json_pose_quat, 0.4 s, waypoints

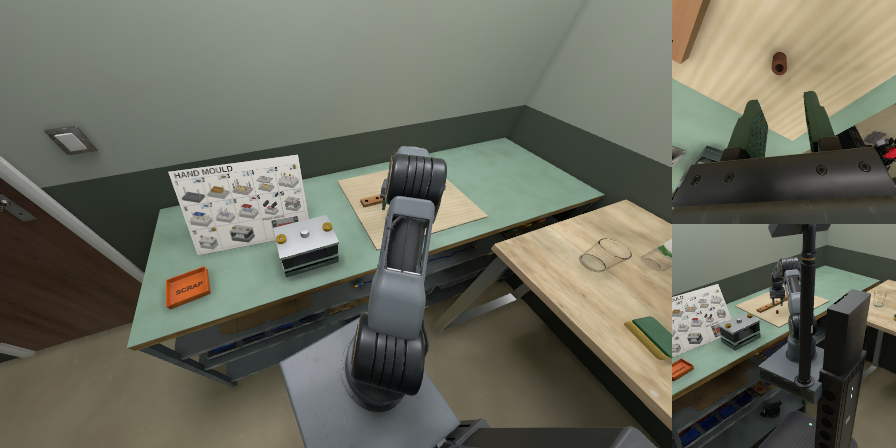R 471 -358 92, -1 1 -100, -73 -68 0, 40. Base. Head -28 48. Camera 10 129 696, 59 -31 -74, -47 -88 0
{"arm": {"position": [0.471, -0.358, 0.092], "rotation": [0.002, -0.917, 0.399, 0.005], "gripper": 0.040}, "base": [0.000, 0.000, 0.000], "head": [-0.489, 0.836]}

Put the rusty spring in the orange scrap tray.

{"arm": {"position": [0.475, -0.358, 0.076], "rotation": [0.002, -0.917, 0.399, 0.003]}}
